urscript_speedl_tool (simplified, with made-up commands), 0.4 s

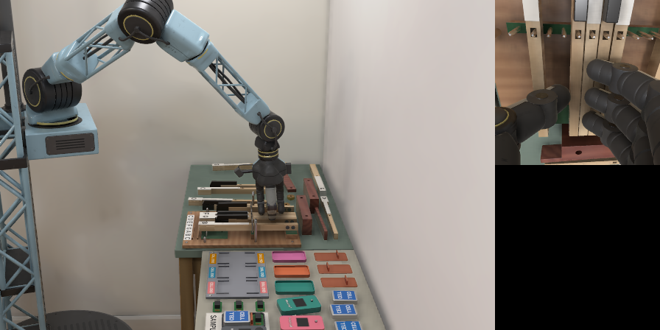R 76 758 1795, 7 99 9, -2 -9 100, 14, tips 0 -20 176, 30 17 178, 0 17 178, -30 17 178. Camera 833, 0 32 95, 100 0 0

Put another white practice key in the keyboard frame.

speedl(in_tool([-0.002, 0.067, -0.064, -0.04, 0.01, -0.01]), a=5)
rq_move(226)
set_thumb([0.000, -0.006, 0.001])
set_index([0.000, 0.005, 0.000])
set_middle([0.000, 0.005, 0.000])
set_ring([0.000, 0.003, 0.000])
